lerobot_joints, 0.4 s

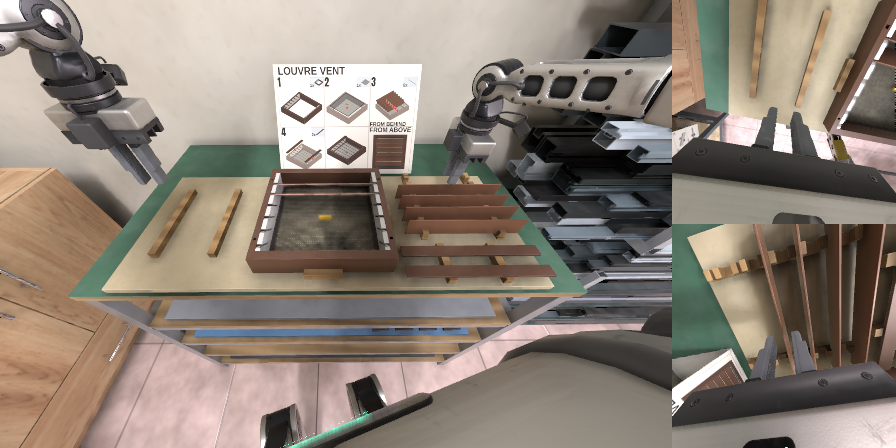R joints 111 65 -123 82 -80 76 -59, 473 -435 100, 3 0 -100, -96 29 -3, 22. L joints 113 33 -112 78 -69 86 24, 522 194 200, 0 0 -100, -29 -96 0, 20. Torso joints 391. Base. Head -17 49. Camera 115 -23 441, 63 -19 -75, -29 -96 0
{"right_j1.pos": 111.1, "right_j2.pos": 64.5, "right_j3.pos": -122.8, "right_j4.pos": 82.3, "right_j5.pos": -79.8, "right_j6.pos": 76.2, "right_j7.pos": -59.1, "right_grip.pos": 20, "left_j1.pos": 113.4, "left_j2.pos": 32.8, "left_j3.pos": -111.7, "left_j4.pos": 78.0, "left_j5.pos": -69.1, "left_j6.pos": 86.0, "left_j7.pos": 23.9, "left_grip.pos": 18, "t1.pos": 390.6, "forward.pos": 0.0, "left.pos": 0.0, "turn_left.pos": 0.0, "pan.pos": -17.1, "tilt.pos": 48.6}

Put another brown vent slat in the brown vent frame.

{"right_j1.pos": 109.5, "right_j2.pos": 63.7, "right_j3.pos": -122.8, "right_j4.pos": 78.8, "right_j5.pos": -78.6, "right_j6.pos": 76.9, "right_j7.pos": -62.0, "right_grip.pos": 20, "left_j1.pos": 113.3, "left_j2.pos": 32.8, "left_j3.pos": -111.7, "left_j4.pos": 77.9, "left_j5.pos": -69.1, "left_j6.pos": 86.1, "left_j7.pos": 23.9, "left_grip.pos": 18, "t1.pos": 390.6, "forward.pos": 0.0, "left.pos": 0.0, "turn_left.pos": 0.0, "pan.pos": -17.1, "tilt.pos": 48.6}
